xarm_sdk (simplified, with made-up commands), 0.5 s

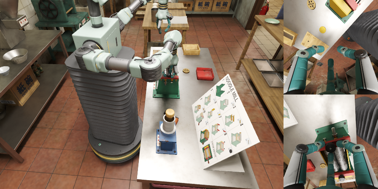R 463 -8 180, 0 0 -100, -80 60 0, 36, tips 0 -26 146, 22 13 146, -23 13 147. L 351 321 312, 0 0 -100, -22 -98 0, 40, tips 0 28 146, 24 -14 147, -24 -14 147. Base. Camera 538 -905 853, -20 70 -69, 97 25 -3
right.set_servo_cartesian([462.8, -7.9, 180.1, -180.0, -0.2, -127.0])
right.set_gripper_position(216)
right.move_thumb(0.0, -26.2, 146.5)
right.move_index(22.3, 12.8, 146.3)
right.move_middle(-22.8, 13.1, 146.7)
left.set_servo_cartesian([351.5, 321.3, 312.0, -179.7, 0.0, -12.5])
left.set_gripper_position(239)
left.move_thumb(0.0, 27.9, 146.3)
left.move_index(24.1, -14.2, 146.6)
left.move_middle(-24.3, -14.0, 146.7)
base.move(0.0, 0.0, 0.0)

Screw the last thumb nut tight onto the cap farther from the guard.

right.set_servo_cartesian([462.9, -8.1, 180.0, -180.1, -0.3, -49.8])
right.set_gripper_position(217)
right.move_thumb(0.0, -25.4, 146.5)
right.move_index(22.2, 12.5, 146.4)
right.move_middle(-22.9, 13.2, 146.7)
left.set_servo_cartesian([351.6, 321.2, 312.1, -179.7, 0.0, -12.5])
left.set_gripper_position(236)
left.move_index(24.0, -14.0, 146.4)
left.move_middle(-24.5, -14.3, 146.1)
base.move(0.0, 0.2, 0.0)
